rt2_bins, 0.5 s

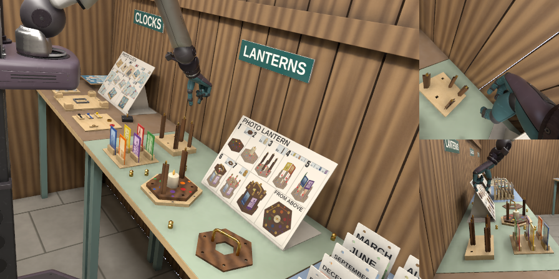R 621 70 257, 3 3 -100, 93 37 4, 21, tips 15 22 124, 15 72 126, 6 43 74, -10 40 66, -21 39 60. Base. Camera -48 -1111 646, 51 78 -37, 86 -48 16

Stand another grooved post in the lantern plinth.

0 153 170 66 125 128 158 201 128 128 128 128 128 128 128 128 128 128 128 128 128 128 128 128 128 128
